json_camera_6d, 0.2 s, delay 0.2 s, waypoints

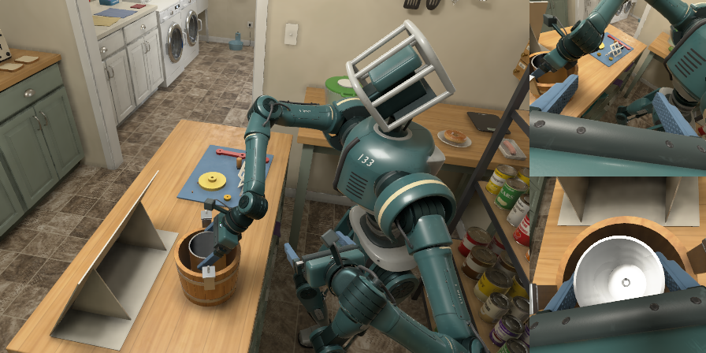R -171 207 998, -68 63 37, -11 -59 80, 99. L 109 146 782, -25 -27 93, 96 -18 20, 110. Base. Camera 1772, 6 -80 -60
{"right": {"position": [-0.171, 0.207, 0.998], "rotation": [-0.725, -0.502, -0.472, -0.112, -0.591, 0.799], "gripper": 0.099}, "left": {"position": [0.109, 0.146, 0.782], "rotation": [-0.115, -0.945, -0.307, 0.962, -0.183, 0.203], "gripper": 0.110}, "base": [0.000, 0.000, 0.000]}

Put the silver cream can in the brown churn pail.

{"right": {"position": [-0.172, 0.210, 0.999], "rotation": [-0.726, -0.501, -0.471, -0.113, -0.589, 0.800], "gripper": 0.090}, "left": {"position": [0.109, 0.147, 0.782], "rotation": [-0.115, -0.944, -0.309, 0.962, -0.184, 0.202], "gripper": 0.110}, "base": [0.000, 0.000, 0.000]}
